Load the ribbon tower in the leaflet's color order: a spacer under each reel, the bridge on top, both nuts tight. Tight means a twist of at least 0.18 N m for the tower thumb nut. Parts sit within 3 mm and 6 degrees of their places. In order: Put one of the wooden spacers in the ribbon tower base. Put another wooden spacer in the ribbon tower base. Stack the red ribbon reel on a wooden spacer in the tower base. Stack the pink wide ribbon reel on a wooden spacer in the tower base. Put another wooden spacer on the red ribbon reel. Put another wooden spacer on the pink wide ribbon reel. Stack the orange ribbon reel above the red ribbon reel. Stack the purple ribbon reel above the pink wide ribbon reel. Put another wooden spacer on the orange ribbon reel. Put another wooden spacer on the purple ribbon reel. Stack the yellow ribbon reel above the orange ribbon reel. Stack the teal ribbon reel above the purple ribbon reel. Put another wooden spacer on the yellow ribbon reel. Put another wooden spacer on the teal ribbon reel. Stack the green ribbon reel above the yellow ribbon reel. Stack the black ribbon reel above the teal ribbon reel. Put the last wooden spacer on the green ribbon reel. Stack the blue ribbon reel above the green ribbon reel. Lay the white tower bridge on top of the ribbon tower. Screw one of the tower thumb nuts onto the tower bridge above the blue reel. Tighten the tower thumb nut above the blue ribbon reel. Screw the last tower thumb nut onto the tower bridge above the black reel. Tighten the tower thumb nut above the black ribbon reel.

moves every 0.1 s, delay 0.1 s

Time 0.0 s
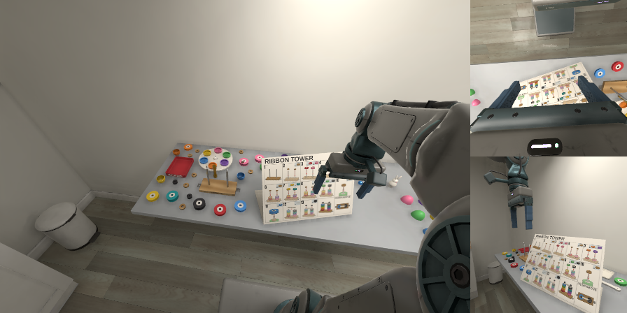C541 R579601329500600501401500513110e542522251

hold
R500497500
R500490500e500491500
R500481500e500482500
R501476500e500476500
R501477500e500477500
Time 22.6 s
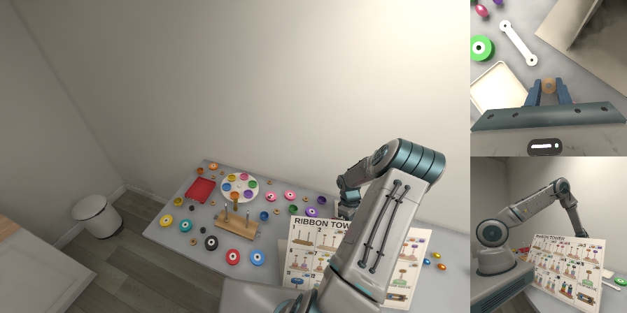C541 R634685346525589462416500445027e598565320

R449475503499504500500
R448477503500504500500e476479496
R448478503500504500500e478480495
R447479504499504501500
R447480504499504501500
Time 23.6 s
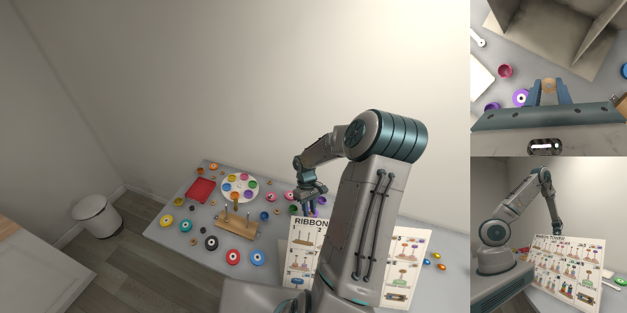C541 R584665350520589460410501456027e572546316

R446484504500504500500
R446484504500504501500
R446485504500504501500
R445486504500503500500
R445487504500503500500
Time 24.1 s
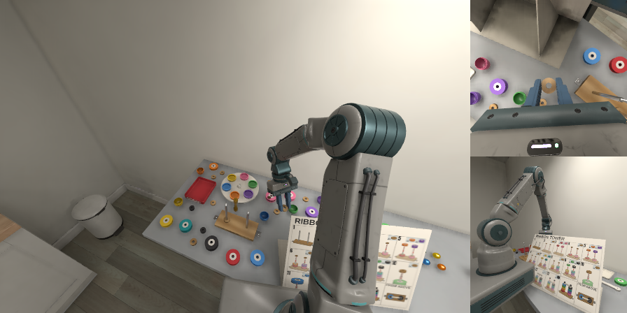C541 R553656352517589458407500463027e560542316

R444488503500504500500e483502504
R445491503500504500500
R446494503500503500500
R451499503500502501500
R461504502500502501500
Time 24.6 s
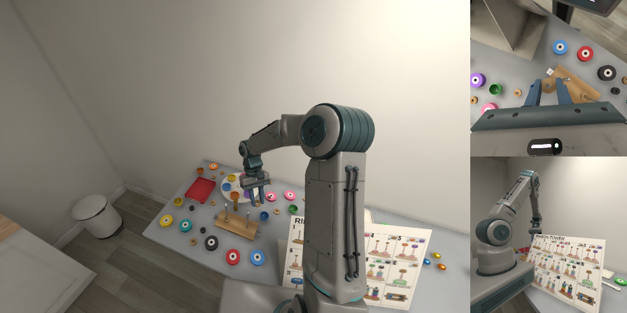C541 R525651354515589457405501468027e550543318

R476507501
R488506501
R496503500500500500500
hold
hold
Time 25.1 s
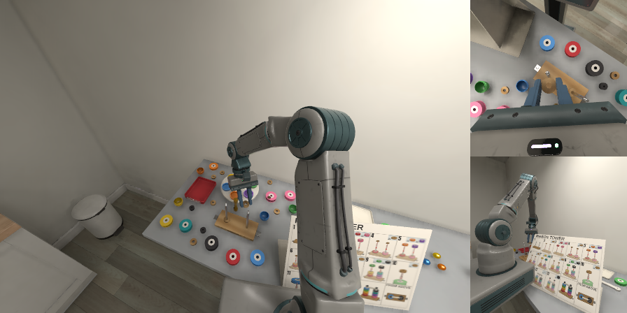C541 R516653354514589457405500470027e545546322

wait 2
R503500493
R505501487
R506500484
R505500486
R503500491
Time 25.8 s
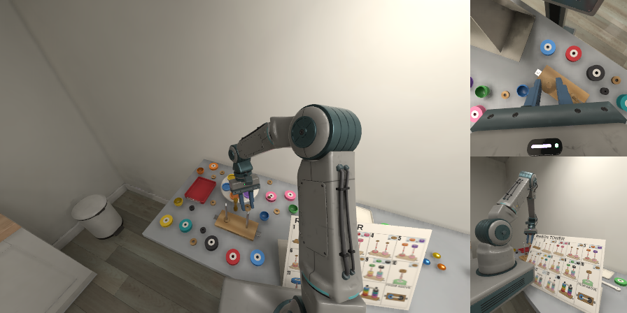C541 R518653350514589457405500470027e546544319

hold
hold
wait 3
R501502500
R501504500
R501505500
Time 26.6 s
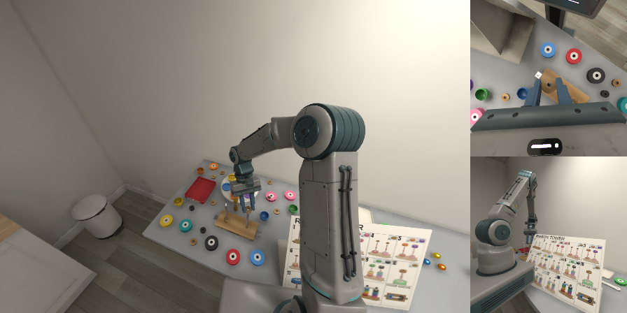C541 R519654348514589457405500470027e546543318

R500505500
R500505500
R500505500
R500505500
R500505500
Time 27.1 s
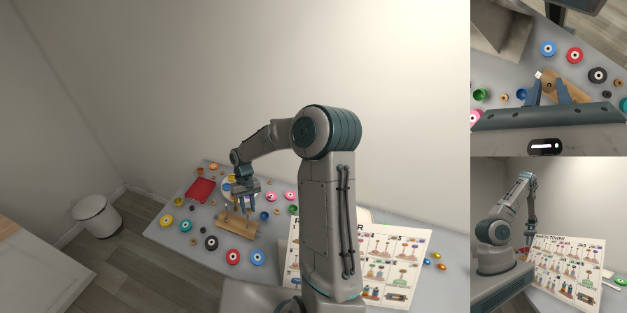C541 R519656348514589457405500470027e546544319

R500505500
R500505500
R500505500
R500504500
R500503500
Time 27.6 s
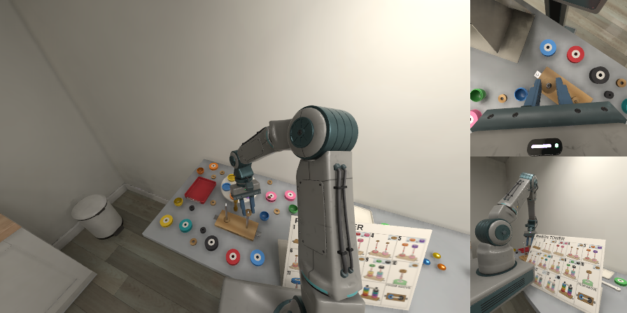C541 R519659348514589457405500470027e546545321

R500503500
hold
hold
hold
R500508499
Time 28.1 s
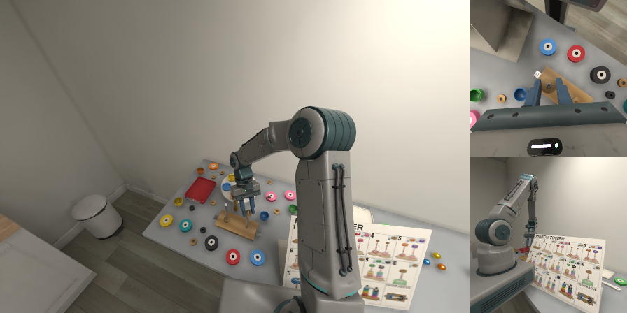C541 R519660348514589457405500470027e546546322

R500516499
R500526500
R500531500
R500540500
R500544500
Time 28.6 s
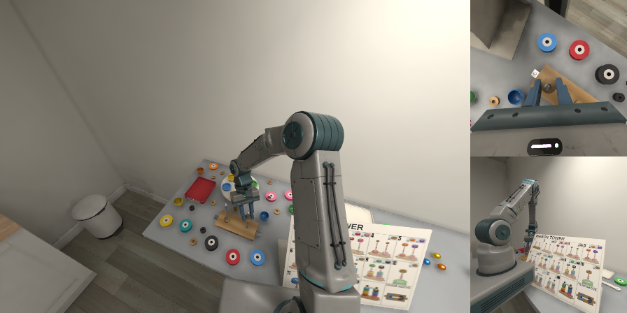C541 R519671348514589457405500470027e545551327

R500540500
R500531500
R500520500
R500513500
R500506500
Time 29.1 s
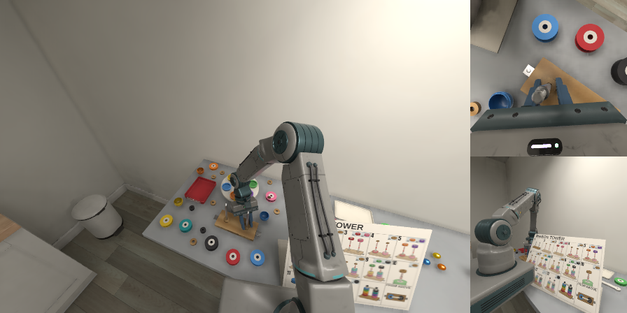C541 R519687348514589457405500470027e542562335

hold
hold
R500500499500500500540
R500500500500500500540
R500500500500500500525
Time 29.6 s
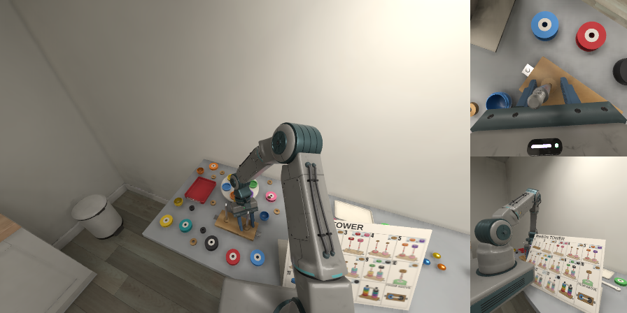C541 R519688348514589457405500470060e542563336

hold
hold
hold
R500495500
R501486500
R501475500e508484489
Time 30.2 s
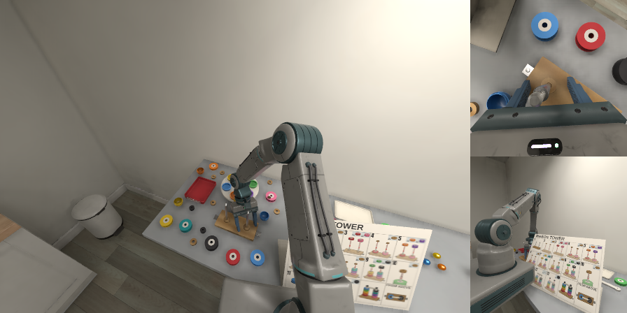C541 R519687348514589457405500470070e542562336

R500468499
R501462495
R501459486
R499463478
R496473474
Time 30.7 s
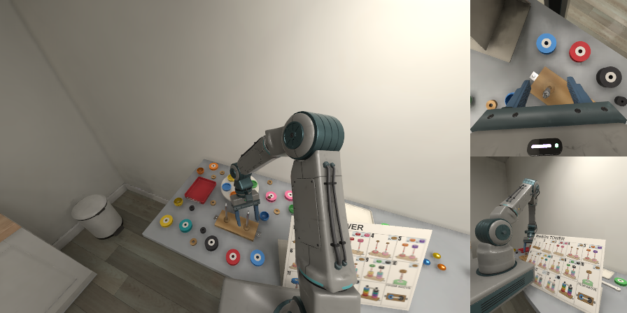C541 R519670344514589457405500470070e545551327

R490487472499499500500
R484501469
R479514468
R476525468500499500500
R477531471
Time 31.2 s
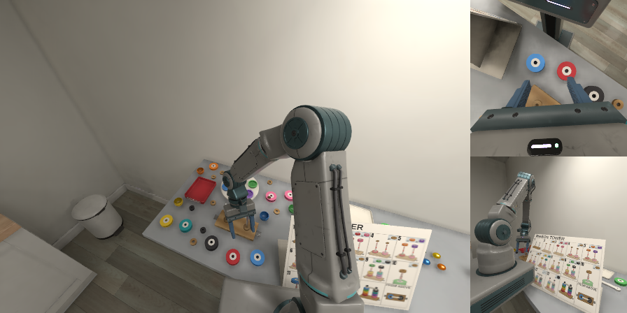C541 R512668330514589457405500469070e542544319

R479532475
R485527481
R491518487
R496510493
hold
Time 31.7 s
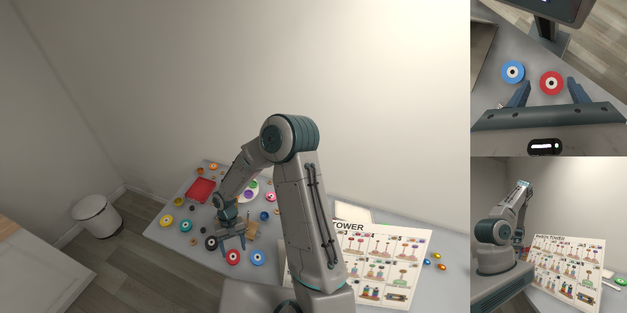C541 R504681319515589457405500468070e533551325

hold
hold
hold
R499509499
R498518499
R498523499
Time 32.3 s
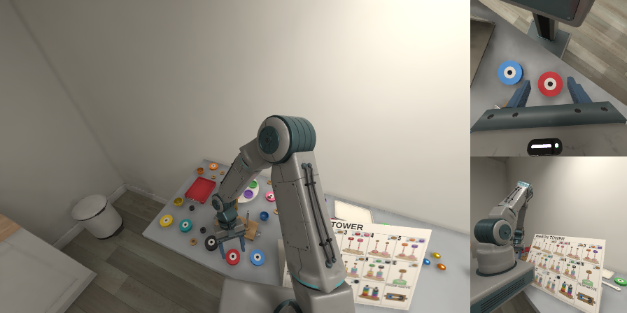C541 R503684319514589457405500468070e532553327

R499521500
R500516499
R500511500
R500506500
hold
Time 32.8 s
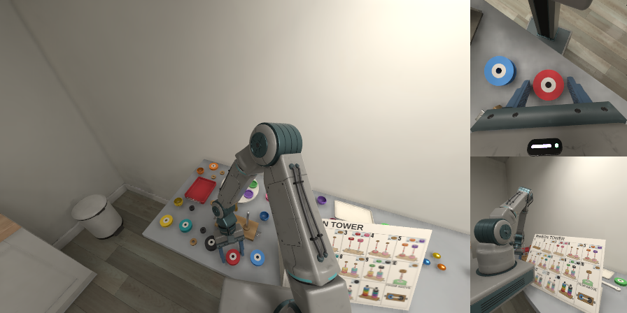C541 R503693319515589457405500468070e528560332

hold
hold
R500500500500500500460
R500500500500500500460
R500500500500500500460
R500499500500500500490
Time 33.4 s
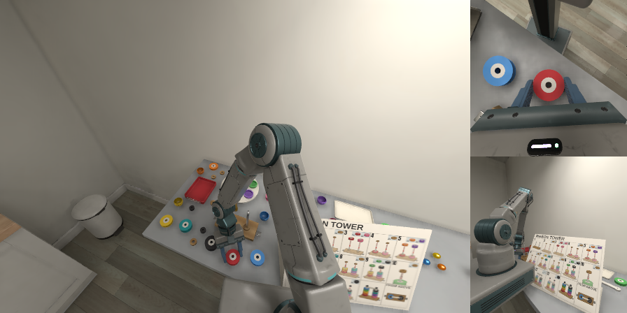C541 R503693318514589457405500468057e528560332

R500499500500500500490
R500500500500500500490
R500495500
R500486501
R499474504500499500500
R498464508500497500500e513478484
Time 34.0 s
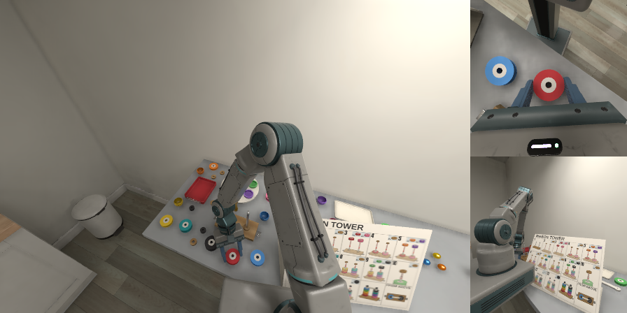C541 R503690318515589457405500468057e529558330

R496457514500496500500
R494454521500494500500
R493455528499492500500
R493457533499491500500
R493460537499490500500
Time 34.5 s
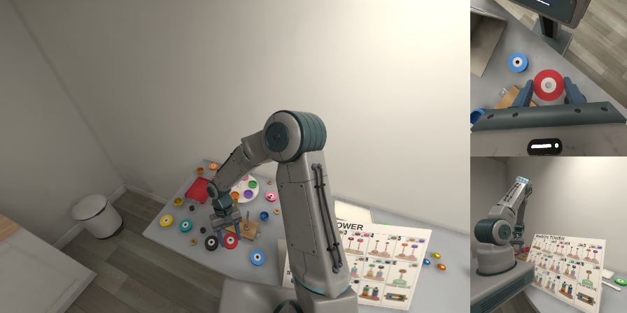C541 R500670327518589459408500460057e534547322

R492463540500490500500
R492468543500489500500
R492475546500489499500
R494485543500491499500
R496497534500494500500
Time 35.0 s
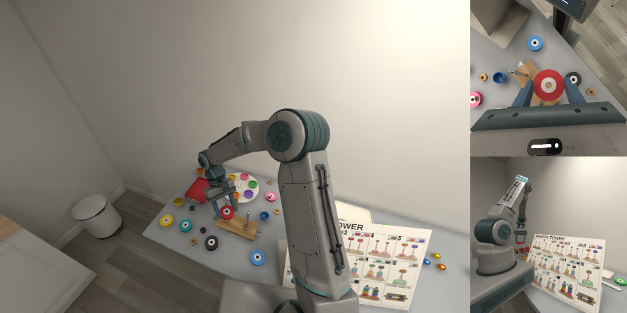C541 R497652347525589462417500445057e534547321

R498505522500496500500
R500508512
R500506506
hold
hold
